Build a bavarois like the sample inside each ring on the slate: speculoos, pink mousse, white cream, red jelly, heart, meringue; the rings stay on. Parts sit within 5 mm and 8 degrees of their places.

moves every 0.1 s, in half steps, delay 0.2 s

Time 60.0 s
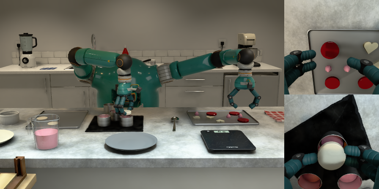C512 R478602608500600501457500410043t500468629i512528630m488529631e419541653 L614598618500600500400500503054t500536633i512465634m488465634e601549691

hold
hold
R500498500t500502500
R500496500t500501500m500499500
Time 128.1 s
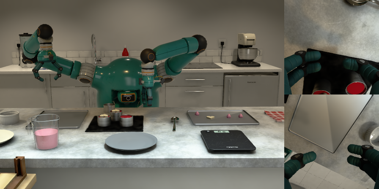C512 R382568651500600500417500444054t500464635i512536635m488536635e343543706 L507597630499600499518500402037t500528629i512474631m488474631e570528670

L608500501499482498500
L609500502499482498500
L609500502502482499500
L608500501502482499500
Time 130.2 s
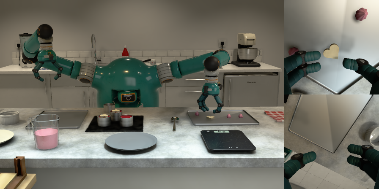C512 R382568651500600500417500444054t500464635i512536635m488536635e343542706 L579608632500600500563500422037t500528629i512474631m488474631e605549702

L500522500
L500516500
hold
L500502500
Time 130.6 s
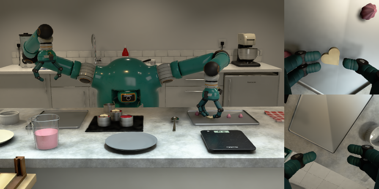C512 R382568651500600500417500444054t500464635i512536635m488536635e343542706 L579613632500600500563500423037t500528629i512474631m488474631e605550701

hold
hold
Lt500494501i500505500m500505500
hold
Lt500495500i500505500m500505500
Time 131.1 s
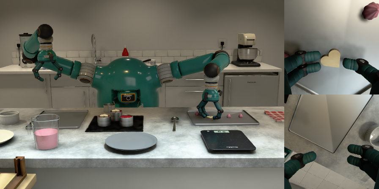C512 R382568651500600500417500444054t500464635i512536635m488536635e343542706 L579615632500600500563500423036t500527629i512474631m488474631e605550701

Lt500497500i500505500m500505500
Lt500503500i500505500m500505500
Lt500502499i500501499m500501499
Lt500500498
hold
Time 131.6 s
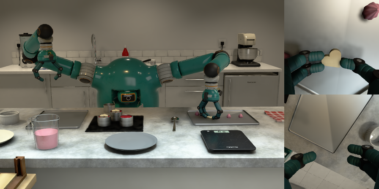C512 R382568651500600500417500444054t500464635i512536635m488536635e343542706 L579614632500600500563500423027t500524630i512480631m488481631e605550701

Lt500497499i500502500m500502500
hold
hold
L500498500t500498500
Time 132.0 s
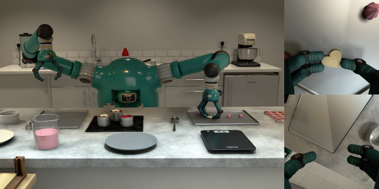C512 R382568651500600500417500444054t500464635i512536635m488536635e343542706 L579615632500600500563500423026t500523629i512480630m488480630e605550701

Li500502499
L500496500
L500488500
L499474498500502500500
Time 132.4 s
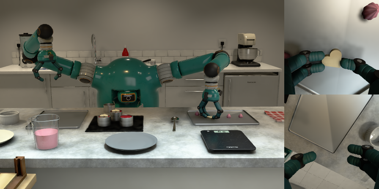C512 R382568651500600500417500444054t500464635i512536635m488536635e343542706 L579614632500600500563500423026t500523629i512480631m488481631e605550701

L491456497500512500500
L478440496500528500500e489476491
L457434491500546500500e482470478
L434442482500560497500
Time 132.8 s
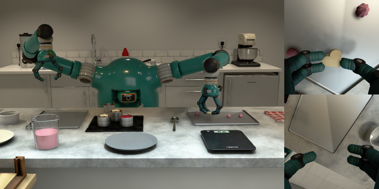C512 R382568651500600500417500444054t500464635i512536635m488536635e343542706 L578607631500600500558500419026t500523629i512480631m488481631e605549701

L419462478502568499500
L409476478500570500500
L406488477500570500500
L405496476500570500500e452472445
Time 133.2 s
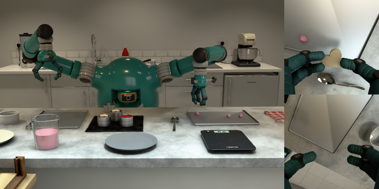C512 R381568651500600500417500444054t500464635i512536635m488536635e343542706 L563596627500600500516500401026t500523629i512480631m488481631e600542694

L404500474500570500500
L405500476498570501500
L404500477500570500500
L405500476500570500500
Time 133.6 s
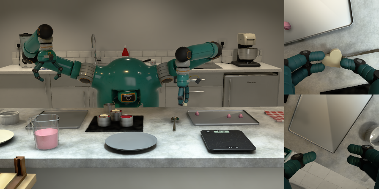C512 R381568651500600500417500444054t500464635i512536635m488536635e343542706 L539595622501600500457500410026t500523629i512480631m488481631e587537679

L405500476500572500500
L405500476498570501500e434496451
L405500476498570501500e431498453
L405500476500570500500e428502455
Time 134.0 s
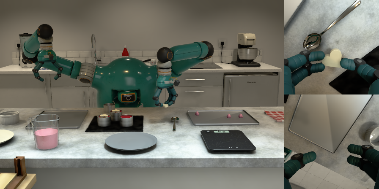C512 R382568651500600500417500444054t500464635i512536635m488536635e343542706 L521595617501600500421501439026t500523629i512480631m488481631e577536670

L405500476500570500500e423508456
L407502475500570500500e422512462
L408506476498572501500e422516464
L415512479498570501500e425518469
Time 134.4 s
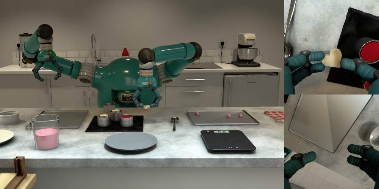C512 R382569651500600500417500444054t500464635i512536635m488536635e343542706 L500595612501600500401501487026t500523629i512480631m488481631e560536659

L429520481500570500500
L446528486500570500500
L470532492498564501500
L488526496498552501500
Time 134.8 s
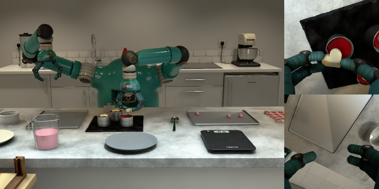C512 R381568651500600500417500444054t500464635i512536635m488536635e343542706 L482599607501600501408500540026t500523629i512480631m488481631e543540653

L497518500500536500500
L498508501500516500500
hold
L500498500498500501500
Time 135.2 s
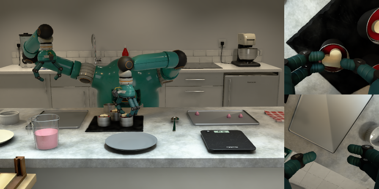C512 R382568651500600500417500444054t500464635i512536635m488536635e343542706 L480604607501600500427500568026t500523629i512480631m488481631e540545650

hold
hold
L503500500
L504500499
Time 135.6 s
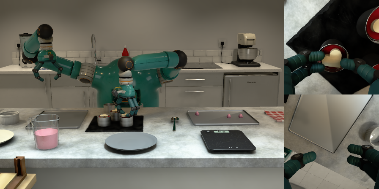C512 R382568651500600500417500444054t500464635i512536635m488536635e343542706 L480603607500600500427500568026t500523629i512480631m488481631e541545650

L504500499
hold
hold
hold
